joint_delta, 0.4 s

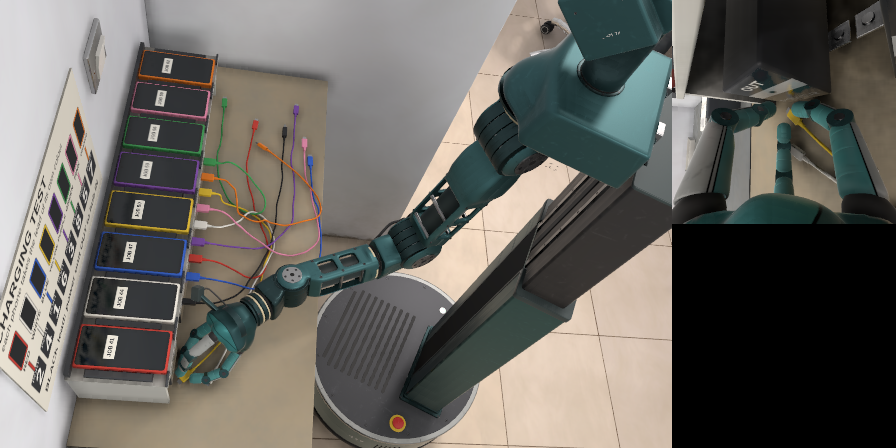R joints -48 8 85 104 -17 78, 410 467 30, 36 76 -54, -23 -49 -84, 23, tips 0 -20 152, 17 10 152, -17 10 152. Torso joints 663. Base. Camera 205 733 1228, 7 -49 -87, -89 -41 17

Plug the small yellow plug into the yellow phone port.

R499510460588492407501t500500500i500500500m500500500 B500500500
